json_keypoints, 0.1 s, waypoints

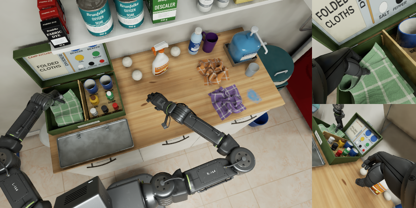R 462 -286 1082, 32 19 -93, 80 47 37, 37, tips 13 15 105, 17 64 105, 3 65 105, -10 65 102, -23 66 92. L 669 171 976, -14 -23 -96, -98 -13 17, 1, tips 13 -30 106, 18 -44 106, 4 -42 107, -11 -40 103, -23 -40 92. Base. Camera 86 -178 2077, 35 -12 -93, -30 -95 1
{"right": {"points": [423.0, -308.6, 1193.3, 438.7, -299.5, 1071.2, 484.7, -272.8, 1092.6], "thumb": [12.5, 14.6, 104.8], "index": [17.3, 64.5, 105.5], "middle": [3.3, 64.5, 105.1], "ring": [-10.2, 64.5, 102.5], "little": [-23.2, 66.5, 91.7]}, "left": {"points": [685.4, 198.8, 1091.4, 659.0, 169.6, 977.6, 679.3, 172.3, 974.0], "thumb": [12.8, -29.8, 106.1], "index": [17.9, -43.9, 106.0], "middle": [4.4, -42.5, 106.8], "ring": [-11.3, -39.9, 103.1], "little": [-23.3, -39.8, 91.7]}, "base": [0.0, 0.0, 0.000]}

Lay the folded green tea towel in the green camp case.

{"right": {"points": [423.0, -309.0, 1193.1, 438.4, -300.0, 1070.9, 485.0, -272.9, 1092.6], "thumb": [12.5, 13.9, 105.0], "index": [17.2, 64.6, 105.5], "middle": [3.1, 64.8, 105.3], "ring": [-10.2, 64.6, 102.5], "little": [-23.1, 66.6, 91.6]}, "left": {"points": [703.6, 198.7, 1069.9, 677.7, 169.5, 956.0, 697.9, 172.4, 952.5], "thumb": [16.7, -66.4, 88.2], "index": [15.6, -25.3, 97.5], "middle": [4.2, -31.2, 100.6], "ring": [-10.8, -38.1, 102.3], "little": [-23.1, -40.1, 91.6]}, "base": [0.3, 0.5, 0.001]}
